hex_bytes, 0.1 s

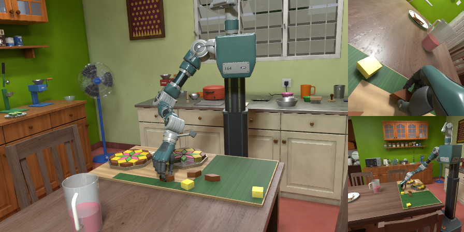R -62 518 1141, 0 100 -1, -53 -1 -85, 12, tips 15 27 124, 15 66 126, 7 44 74, -10 40 66, -21 39 59. Base. Camera 1302, -1 22 97, 100 6 0

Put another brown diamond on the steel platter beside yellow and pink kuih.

800800800800800800E1680081F7F58008008008018007F2800800800800800800800800800
